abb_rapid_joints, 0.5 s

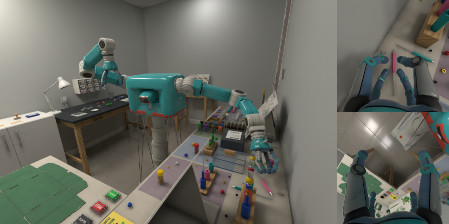R joints 107 36 -49 96 115 -114 3, 349 -60 398, 0 0 -100, 0 100 0, 126, tips 0 -73 123, 72 0 123, 0 72 123, -72 0 123. L joints -32 71 26 88 -112 42 -32, 327 766 66, 59 32 -75, 80 -37 47, 30, tips 0 22 123, 22 0 123, 0 -22 123, -21 0 123. Torso joints 424. Base. Camera 983 733 496, -80 -52 -29, -53 85 -5
T_ROB_R: MoveAbsJ [107.0,35.9,-49.5,96.1,114.5,-114.2,2.6], vmax, fine, tool0;
T_ROB_R: g_MoveTo 126.1;
T_ROB_R: Set_thumb [0.0,-72.6,123.2];
T_ROB_R: Set_index [72.4,0.0,123.3];
T_ROB_R: Set_middle [0.0,72.4,123.3];
T_ROB_R: Set_ring [-72.4,0.0,123.3];
T_ROB_L: MoveAbsJ [-31.8,70.5,26.4,88.1,-112.2,42.0,-31.7], vmax, fine, tool0;
T_ROB_L: g_MoveTo 30.5;
T_ROB_L: Set_thumb [0.0,22.0,123.1];
T_ROB_L: Set_index [21.6,0.0,122.8];
T_ROB_L: Set_middle [0.0,-21.8,123.1];
T_ROB_L: Set_ring [-21.4,0.0,123.0];
Set_torso [424.5];
Set_base [0.0,0.0,0.0];

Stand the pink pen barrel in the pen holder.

T_ROB_L: MoveAbsJ [-31.9,67.7,26.1,89.1,-116.1,38.1,-30.9], vmax, fine, tool0;
T_ROB_L: g_MoveTo 30.6;
T_ROB_L: Set_thumb [0.0,21.9,123.0];
T_ROB_L: Set_index [21.4,0.0,122.8];
T_ROB_L: Set_middle [0.0,-21.1,122.6];
T_ROB_L: Set_ring [-21.4,0.0,122.9];
Set_base [0.1,0.0,0.0];
